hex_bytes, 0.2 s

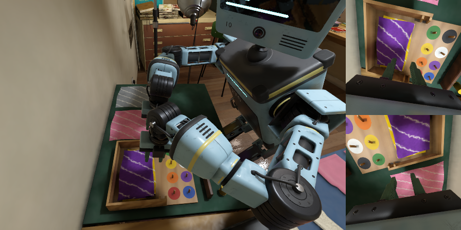R -50 522 449, -15 99 -1, -98 -15 -10, 38. L -37 522 304, -16 99 -1, 98 16 9, 38. Base. Camera 643, 4 70 71, 100 -6 0

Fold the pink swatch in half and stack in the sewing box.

62987A82286381B800A7C9D47808167957FF801A83800800800
